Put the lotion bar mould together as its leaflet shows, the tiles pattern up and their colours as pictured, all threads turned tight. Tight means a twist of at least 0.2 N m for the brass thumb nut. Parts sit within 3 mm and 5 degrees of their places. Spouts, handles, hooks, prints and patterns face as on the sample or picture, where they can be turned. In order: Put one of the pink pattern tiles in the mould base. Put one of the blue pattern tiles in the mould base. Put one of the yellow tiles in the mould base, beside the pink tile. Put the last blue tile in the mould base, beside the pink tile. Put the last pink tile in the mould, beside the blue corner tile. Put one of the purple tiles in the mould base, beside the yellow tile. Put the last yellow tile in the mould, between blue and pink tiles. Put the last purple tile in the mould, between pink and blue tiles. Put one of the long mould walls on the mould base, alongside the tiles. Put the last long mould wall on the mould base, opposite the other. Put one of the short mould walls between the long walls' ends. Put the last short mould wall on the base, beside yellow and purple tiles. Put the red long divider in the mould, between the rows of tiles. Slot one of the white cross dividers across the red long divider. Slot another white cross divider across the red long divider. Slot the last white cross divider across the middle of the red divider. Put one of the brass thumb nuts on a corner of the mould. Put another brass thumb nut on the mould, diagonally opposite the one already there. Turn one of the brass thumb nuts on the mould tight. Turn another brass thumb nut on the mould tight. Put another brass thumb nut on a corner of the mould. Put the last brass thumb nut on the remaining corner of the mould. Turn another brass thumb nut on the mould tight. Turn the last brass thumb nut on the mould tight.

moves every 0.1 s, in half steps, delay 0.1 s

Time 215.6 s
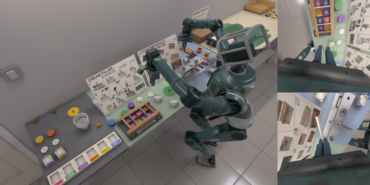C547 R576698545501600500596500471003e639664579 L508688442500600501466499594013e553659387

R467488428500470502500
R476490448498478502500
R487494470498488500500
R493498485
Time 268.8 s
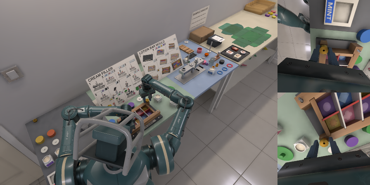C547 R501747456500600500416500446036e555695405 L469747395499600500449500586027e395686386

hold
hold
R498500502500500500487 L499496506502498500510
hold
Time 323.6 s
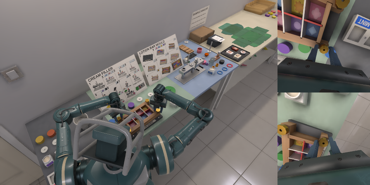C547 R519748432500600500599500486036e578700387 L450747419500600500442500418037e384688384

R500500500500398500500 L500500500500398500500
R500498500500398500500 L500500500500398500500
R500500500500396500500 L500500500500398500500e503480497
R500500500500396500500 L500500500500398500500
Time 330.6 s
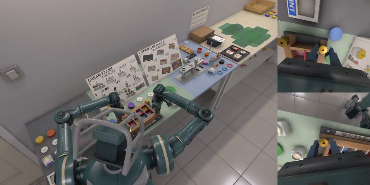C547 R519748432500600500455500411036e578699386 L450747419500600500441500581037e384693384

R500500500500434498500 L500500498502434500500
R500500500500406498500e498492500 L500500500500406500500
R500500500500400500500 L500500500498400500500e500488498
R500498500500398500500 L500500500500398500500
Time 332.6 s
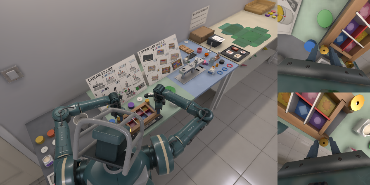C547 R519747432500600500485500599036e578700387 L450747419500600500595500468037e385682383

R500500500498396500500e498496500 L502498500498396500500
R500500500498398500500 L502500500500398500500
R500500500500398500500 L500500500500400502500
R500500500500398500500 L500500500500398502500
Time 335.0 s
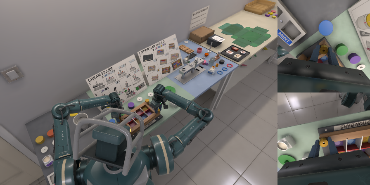C547 R519747432500600500420500440028e578700387 L450747419500600500523500597027e387675381

R500500500500592500500 L500500502500592500500
R500500502500600500500 L500500502500602500500
R500500502500602500500e500494500 L500500502500602500500e497512503
R500500502500604500500 L500498502500602498500
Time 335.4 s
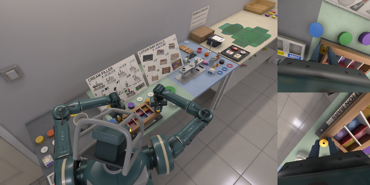C547 R519747432500600500401500510028e578700387 L450747419500600500583500556027e386678382

R500500502500604500500 L500498500500604498500
R500500502502602500500 L500498500500602498500
R502500502502602500500 L500498502500602498500
R502500502502602500500 L498498502500602498500
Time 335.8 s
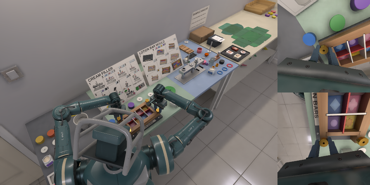C547 R519747432500600500437500577028e578700387 L450747419499600500598500481027e385682383

R502500502502604500500e500494498 L498498502500604498500
R502500502502602500500 L498498502500602498500
R502500500502602500500 L498498502500602498500
R502500500502604500500 L498498502500602498500
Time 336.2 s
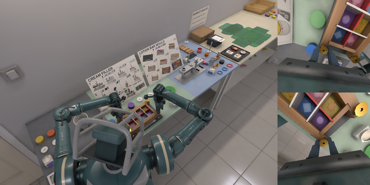C547 R519748432500600500510500599028e578700387 L450747419499600500556500417027e385685383

R502500500502602500500 L498498502500602498500
R502500500500602500500e502494498 L498498502500602498500e498508500
R502500500500604500500 L498498502500602498500
R502500500500604500500 L498498502500604498500
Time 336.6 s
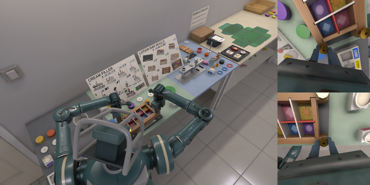C547 R519748433500600500577500563028e578699387 L450747418499600500481500402027e384687384

R502500500500604498500 L498498502500604498500
R502500500500602498500 L498498502500602500500
R502500500500602498500 L498498502500602500500
R502500500500602498500e502496498 L499498504500602500500
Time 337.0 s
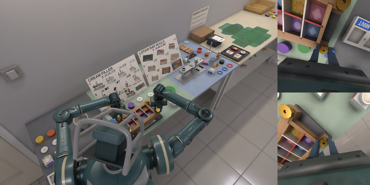C547 R519748433500600500599500490028e578700387 L450747418500600500417500444027e384690384

R500500498500602498500 L499498504500602500500
R500500498500602498500 L499498504500602500500
R500500498500602498500 L499498504500602500500
R500500500500602498500 L499498504500602500500
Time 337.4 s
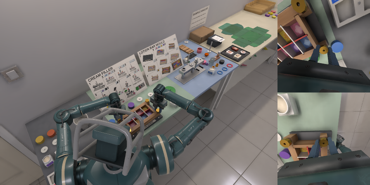C547 R519748433500600500563500423028e578700386 L450747418500600500402500519027e383692384

R500500500500604500500e498494500 L499498504500604500500
R500500500500604500500 L499498504500604500500
R500500500500602500500 L499498504500578500500
R500500500500602500500 L499498504500536500500
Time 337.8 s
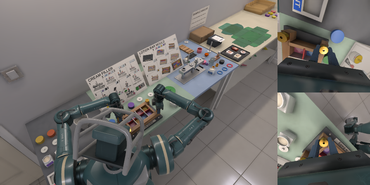C547 R519748432500600500490500401028e578699386 L450747418500600500439500579027e383693384

R500500500500580500500e498494500
R500500500500538500500
L499498504500500500500
hold
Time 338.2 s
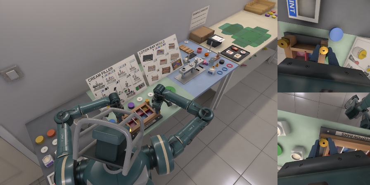C547 R519748432500600500455500411028e578698386 L450747418500600500442500582027e383693384

hold
R500500500500500500510 L499498504500498500510
R500500500500500500508
hold
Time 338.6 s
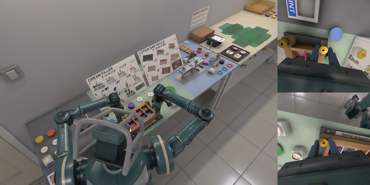C547 R519748432500600500455500411036e578698386 L450747419500600500442500582037e383693384

hold
R500500500500476500500 L502500498500476500500
R500500500500434500500 L500500498500434500500
R500500500500406500500 L500500500500406500500
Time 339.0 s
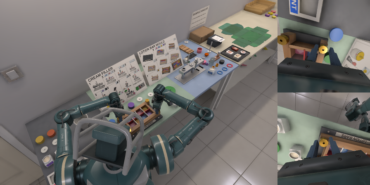C547 R519748432500600500477500403036e578699386 L450747419500600500425500566037e383693384

R500500500500398500500 L500500500500398500500e500488498
R500500500500398498500 L500500500500398500500
R500500500500398498500e500496500 L500500500500398500500
R500500500500398500500 L500500500500398498500
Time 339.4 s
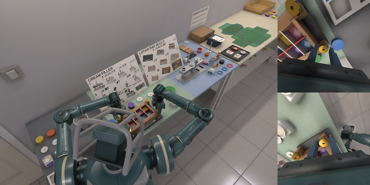C547 R519748432501600500552500415036e578699387 L450747419500600500400500493037e384691384

R500500500500398500500 L500500500500398500500
R500500500500398500500 L500500500500398500500
R500500500498398500500 L502500500500398500500
R500500500498396500500 L500500500500396500500
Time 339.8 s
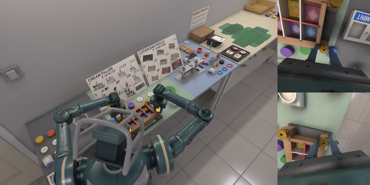C547 R519748432500600500597500476036e578699387 L450747419500600500434500425037e384689384

R500500500500398500500e500494500 L500500500500398500500e502486498
R500500500500398500500 L500500500500398500500
R500498500500398500500 L500498498500398500500
R500500500500398500500 L500500500500400500500
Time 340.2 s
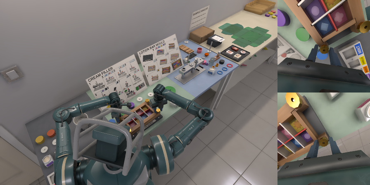C547 R519748432500600500586500552036e578699387 L450747419500600500506500400037e384687383

R500500500500398500500 L500500500500398500500
R500500500500398500500 L500500500500398500500
R500500500500396500500 L500500500500398500500e503482497
R500500500498398500500 L500500500500398500500
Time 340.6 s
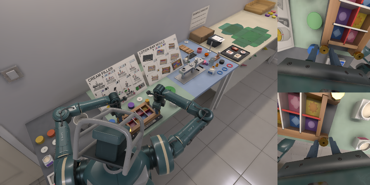C547 R519748432500600500523500597036e578700386 L450747419500600500575500434037e384684383

R500500500498398500500e498494500 L500500500500398500500
R498500500500398500500 L500500500500398500500
R500498500500398500500 L502500498500398500500
R502500500500398500500 L502500498498398500500
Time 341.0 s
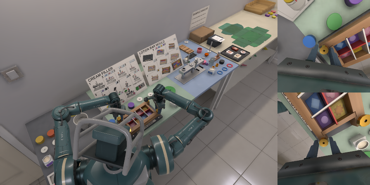C547 R519747432500600500448500586036e578699387 L450747419500600500600500506037e385681382

R500500502500398500500 L500500500498396500500
R500500500500396500500 L500500500500396502500
R500500500498398500500 L500500500500398502500e509478496
R500500500498398500500 L500500500500398500500
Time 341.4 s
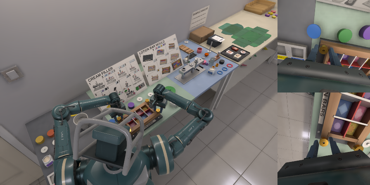C547 R519748432500600500403500524036e578700387 L450747419500600500566500575037e387677382

R498500500500398500500e498494500 L500500500500398500500
R500500500500396500500 L500500500500420500500
R500498500500396500500 L500500500500462500500
R500500500500420500500
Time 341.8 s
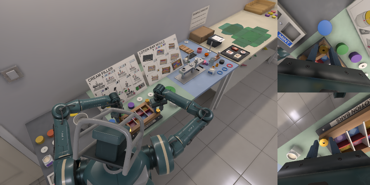C547 R519747433500600500415500448036e578700387 L450747419500600500516500599037e388674381

R500500500500464500500
hold
hold
R500500500500500500486 L500500500500500500486
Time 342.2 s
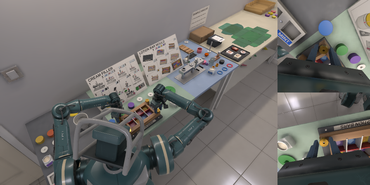C547 R519747433500600500424500435036e578700387 L450747419500600500516500599037e388674381

hold
hold
hold
hold
R500500500500500500493 L500500500500500500494
hold
R500500500500500500504
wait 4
R500500500500540500500 L500500502500546500500
